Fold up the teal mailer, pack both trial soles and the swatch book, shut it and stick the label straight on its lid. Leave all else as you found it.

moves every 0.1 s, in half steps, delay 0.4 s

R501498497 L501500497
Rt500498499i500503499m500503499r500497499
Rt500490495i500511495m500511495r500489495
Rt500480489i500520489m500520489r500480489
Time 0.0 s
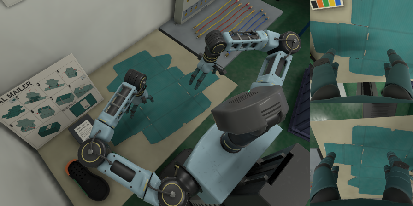C562 R555678381500600500426500433112t519434631i519566631m481566631r481434631e630637389 L479698353500600500574500567111t519566631i519434631m481434631r481566631e448652283

Rt500475484i500525484m500525484r500475484
Rt500481486i500520485m500520485r500480485
hold
Rt500496496
hold
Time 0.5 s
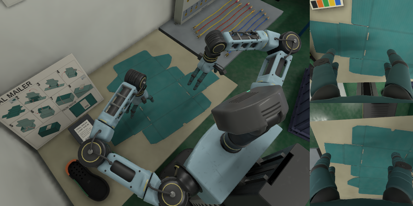C562 R555678381500600500426500433112t519416622i519582623m481582623r481418623e630637389 L479698353500600500574500567111t519566631i519434631m481434631r481566631e448652283

hold
Lt500502499i500498499m500498499r500502499
Lt500510495i500490495m500490495r500510495
Lt500520489i500480489m500480489r500520489
Lt500524484i500475484m500475484r500525484
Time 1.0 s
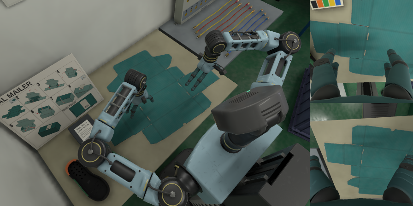C562 R555678381500600500426500433112t519407614i519594613m481594613r481406613e630637389 L479698353500600500574500567111t519566631i519434631m481434631r481566631e448652283

Lt500519486i500479485m500479485r500521485
hold
hold
Li500498498m500498498r500502498
hold
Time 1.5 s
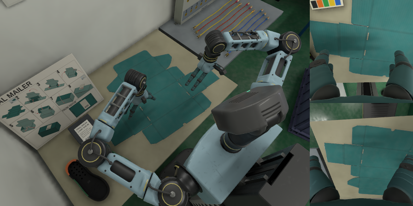C562 R555678381500600500426500433112t519406613i519594613m481594613r481406613e630637389 L479698353500600500574500567111t519587619i519414620m481414620r481586620e448652283

R501494497 L501494497
R501482497e498482501 L501480497e500482500
R501464497e498464501 L501462497e500464500
R501446497e498446501 L501444497e501448502
R501434497e497438499 L501434497e501440502
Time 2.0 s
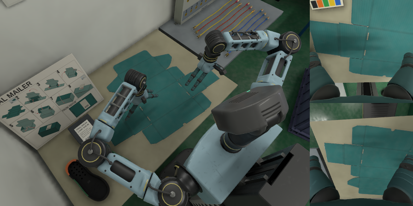C562 R555678381500600500426500433112t519406613i519594613m481594613r481406613e630637389 L479698353500600500574500567111t519593614i519406613m481406613r481594613e448652283

R501432497e496440500 L499434498e501440502
R499438498e496442500 L499438498e501444502
R499446498e497446502 L501446497e500448500
R501446497e498444501 L501446497e500446500
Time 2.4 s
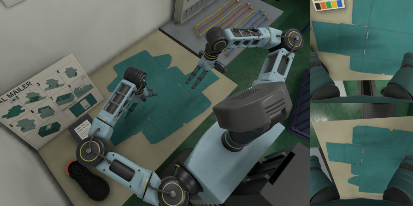C562 R555672381500600500426500433112t519406613i519594613m481594613r481406613e630629389 L479691353500600500574500567111t519593614i519406613m481406613r481594613e448645283

R501450497e500446500 L501450497e500446500
R501462497e500454500 L501462497e500456500
hold
R501492497
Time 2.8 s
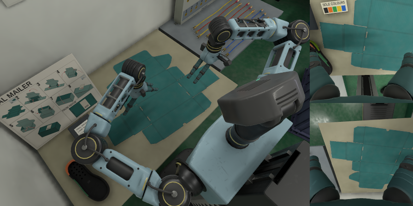C562 R555662381500600500426500433112t519406613i519594613m481594613r481406613e630620389 L479681353500600500574500567111t519593614i519406613m481406613r481594613e448635283

hold
hold
hold
hold
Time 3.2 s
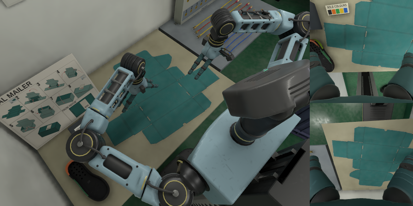C562 R555656381500600500426500433112t519406613i519594613m481594613r481406613e630614389 L479676353500600500574500567111t519593614i519406613m481406613r481594613e448630283

B496497500
B488491501
B477484503
B467476504
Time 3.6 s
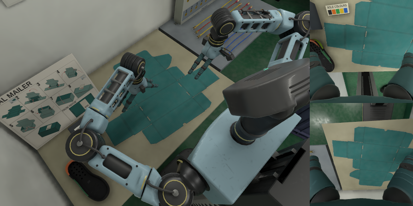C562 R555656381500600500426500433112t519406613i519594613m481594613r481406613e630615389 L479676353500600500574500567111t519593614i519406613m481406613r481594613e448630283

B458470504
R508498497 B452465505
B448462506
B446461506
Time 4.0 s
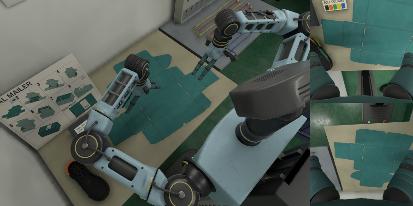C562 R563656379500600500426500433112t519406613i519594613m481594613r481406613e639615387 L487676350500600500574500567111t519593614i519406613m481406613r481594613e458630280

B446461505
B448463505
B453465505
B459470505
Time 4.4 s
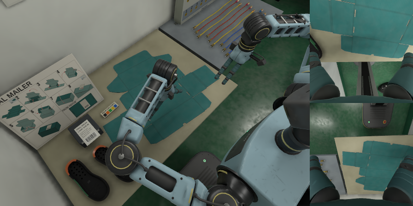C562 R588656374500600500427500431112t519406613i519594613m481594613r481406613e663614383 L513675343500600500573500568111t519593614i519406613m481406613r481594613e484630273

B467476504
B477484502
B487491501
hold
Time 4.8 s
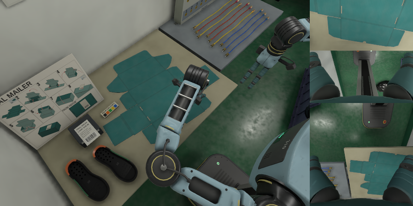C562 R612656369500600500428500430112t519406613i519594613m481594613r481406613e685614380 L536675338500600500572500570111t519593614i519406613m481406613r481594613e508630267

hold
hold
hold
hold
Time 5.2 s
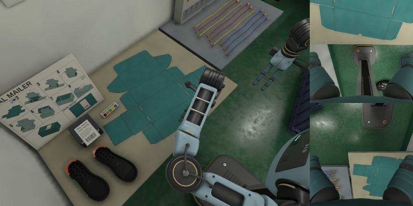C562 R619656367500600500428500430112t519406613i519594613m481594613r481406613e692614378 L544675336500600500572500570111t519593614i519406613m481406613r481594613e516630265

hold
hold
hold
hold
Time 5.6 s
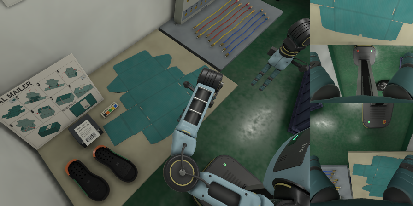C562 R618656367500600500428500430112t519406613i519594613m481594613r481406613e693614378 L543676336500600500572500570111t519593614i519406613m481406613r481594613e516630265

R497500499501502502500
R488502508506508506500
R473508522509514511500
R454512539515524519500
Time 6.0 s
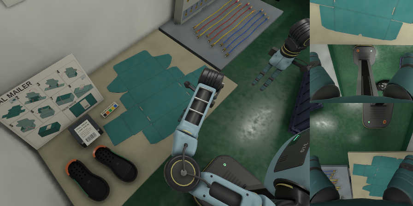C562 R618656367500600500428500430112t519406613i519594613m481594613r481406613e693614378 L543676336500600500572500570111t519593614i519406613m481406613r481594613e516630265

R437516557520532528500
R420516572525538536500
R407514588531542544500e481494507
R395510600534544554500e475496509
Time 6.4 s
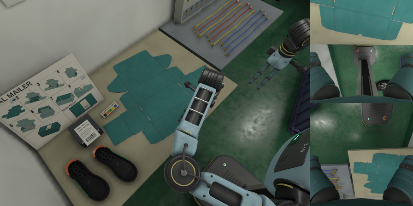C562 R614657371495600504424499435112t519406613i519594613m481594613r481406613e692614379 L543675336500600500572500570111t519593614i519406613m481406613r481594613e516630265

R385502609538542564500e473498510
R376494610539534572500e471502511
R369484603538522578500e468504513
R363472587539506580500e464504514
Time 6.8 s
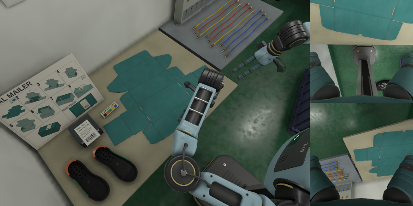C562 R599660385476595522412489454112t519406613i519594613m481594613r481406613e688614380 L543676336500600500572500570111t519593614i519406613m481406613r481594613e516630265

R357462562542484577500e458506515
R350454529547458570500e446508515
R344448490559432555500e436504515
R339448448573408537500e420510516
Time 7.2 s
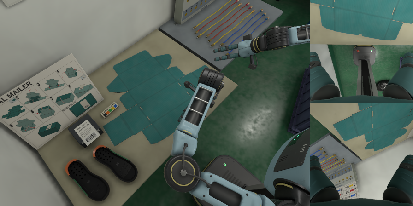C562 R577658404447572546415462463112t519406613i519594613m481594613r481406613e682614382 L543675336500600500572500570111t519593614i519406613m481406613r481594613e516630265

R339460408593392516500e404512514
R347480375614380501500e392516509
R362512353631376490500
R383550347641376484500e376532496
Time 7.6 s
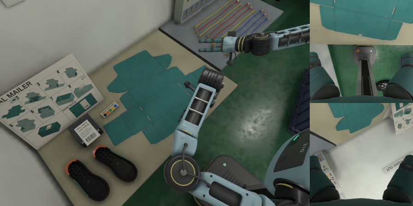C562 R551649406415535540448454428112t519406613i519594613m481594613r481406613e672614385 L543676336500600500572500570111t519593614i519406613m481406613r481594613e516630265

R408586359644382477500e374542488
R433618384641390472500e376548480
R453638419637400465500e382552471
R471646454629410461500e391552463
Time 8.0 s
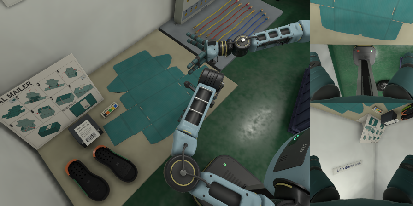C562 R526649383404526494511518402112t519406613i519594613m481594613r481406613e654616385 L543676336500600500572500570111t519593614i519406613m481406613r481594613e516630265

R484642486620422457500e397556457
R494630513611434455500e408554452
R503612531601446454500e417552451
R511594543591456454500e426546447 Le500500500
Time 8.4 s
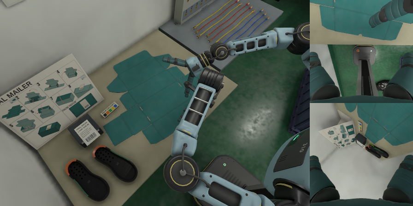C562 R517667368420553472560567455112t519406613i519594613m481594613r481406613e639622383 L543675336500600500572500570111t519593614i519406613m481406613r481594613e516630265

R516576547580466454500e436542448 Le499500503
R520558546569474456500e443540448
R521542541558480461500e453534452
R523528535548486467500e461528461
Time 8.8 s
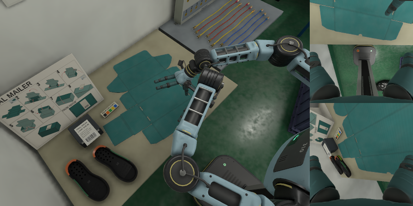C562 R517692371450586493581550530112t519406613i519594613m481594613r481406613e621632374 L543676336500600500572500570111t519593614i519406613m481406613r481594613e516629265

R520518528538490474500e471524466
R517512520528494480500
R513506513517496486500
hold
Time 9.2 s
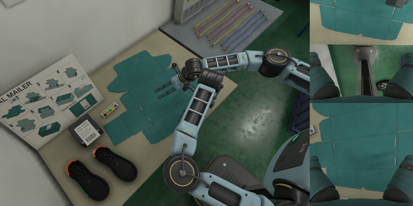C562 R520700379470594519583515554112t519406613i519594613m481594613r481406613e613638366 L543675336500600500572500570111t519593614i519406613m481406613r481594613e516629265

hold
hold
hold
hold
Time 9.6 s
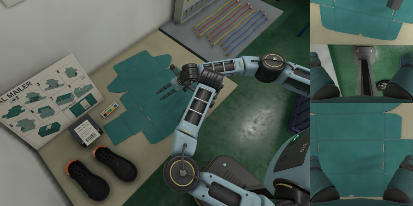C562 R522702382478593530582501557112t519406613i519594613m481594613r481406613e611640363 L543676336500600500572500570111t519593614i519406613m481406613r481594613e516629265

hold
R505496497
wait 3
R501502494t500505504i500495504m500495504r500505504 L511506484
R501508490t500513509i500487509m500487509r500513509 L521514465501500502500
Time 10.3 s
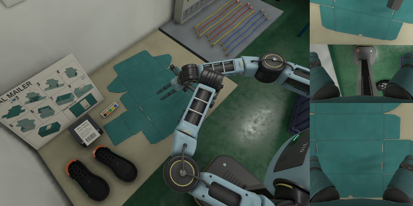C562 R522702382479593530582500557112t519406613i519594613m481594613r481406613e610640363 L543676336500600500572500570111t519593614i519406613m481406613r481594613e516629265

R501516483t500513509i500487508m500487508r500513508 L533530441504500502500
R499522477t500512507 L543544423505500504500
R499526472t500510506i500491505m500491505r500509505 L551564413505500504500
R498528471499500498500t500510506i500490506m500490506r500510506 L557580414503500505500
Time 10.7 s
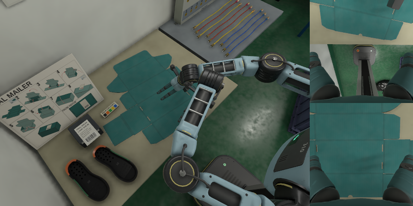C562 R522702382479593530582500557112t519409615i519592615m481592615r481408615e610640363 L544676335500600500572500570111t519593614i519406613m481406613r481594613e516629264

R499530472t500512507i500487508m500487508r500513508 L559592417503500505500
R499532472t500505503i500488507m500488507r500512507 L558596423503500505500
R499532472497500499500t500505503i500495503m500495503r500505503 L555596427505500504500
R499532472i500496502m500496502r500504502 L553590431505502504500
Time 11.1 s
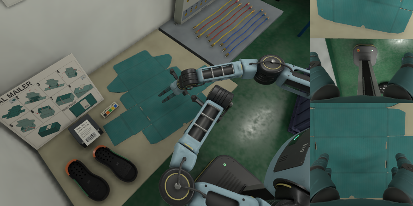C562 R522706378479593530582500557112t519424625i519579623m481579623r481421623e610641362 L550684323497600503571500570111t519593614i519406613m481406613r481594613e513632257

R500534474497500499500t500509503i500488504m500488504r500512504 L544574443
R499534477t500501500i500498501m500498501r500502501 L535556459504500502500
R499536479t500511503i500482505m500482505r500518505 L522532474
R500536481t500497499i500504499m500504499r500496499 L511516488
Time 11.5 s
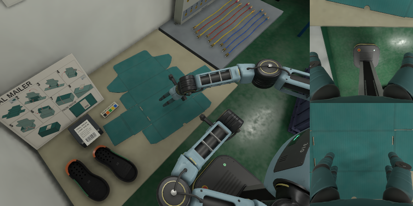C562 R521712373480594529582500557112t519433631i519568630m481568630r481432630e607645358 L560702309494600506571500570111t519593614i519406613m481406613r481594613e511641250

R501530487
R503524493
R503520498
R504516500
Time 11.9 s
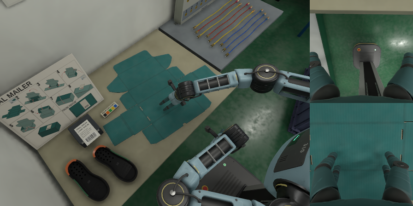C562 R521719370480594528582500557101t519440633i519557634m481557634r481443634e606648355 L565709303493599508571499570111t519593614i519406613m481406613r481594613e512646249

R503512498
R503510498
hold
hold
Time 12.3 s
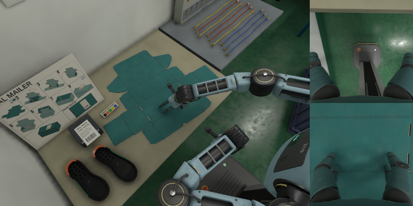C562 R520722369480594529582500557112t519435631i519566631m481566631r481434631e605650353 L565710303493599508571499570111t519593614i519406613m481406613r481594613e512646249

hold
L499506498501500502500
L496516498502500503500
R513510494496498498500 L490530495506500506500
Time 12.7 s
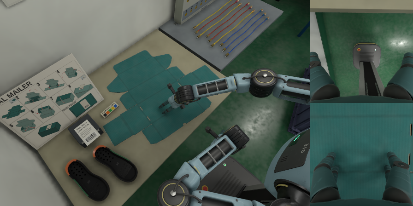C562 R520723369480594529582500557112t519435631i519566631m481566631r481434631e605650353 L565710303493599508571499570111t519593614i519406613m481406613r481594613e512646249

R524510489495498496500m500499500 L487542494508500509500
R542510480491494494500 L483550492511500510500
R557510473487492491500r500502501 L485554491512500511500
R569508468484490489500r500504502 L485556491512500511500
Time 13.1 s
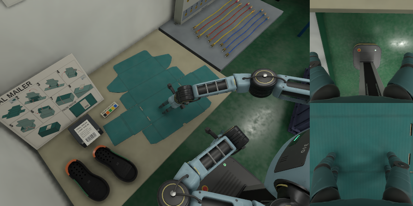C562 R521723369480594528582500557112t519435631i519566631m481566631r481434631e605650353 L564712303492599509571500570111t519593614i519406613m481406613r481594613e512647248

R576508463483490487500m500499501r500505502 L482556490511500514500
R578510462481490486500r500506502 L483556492511500514500
R579510464481490486500r500507502 L483556492512502511500
R579510464481490486500 L487558494512500511500e505522492
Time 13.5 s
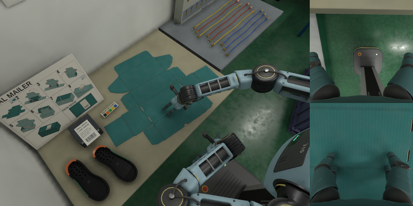C562 R527723365484596522579499561112t519435631i519566631m481566631r481430630e610650360 L560721301486598515571499570111t519593614i519406613m481406613r481594613e512650244

R579510464481490486500r500507503 L490558495512500511500
R576510463481490486500 L492558498512500511500
R573510465483492485500 L496554500512500511500
R562510470485492488500r500507503 L498546501508500509500
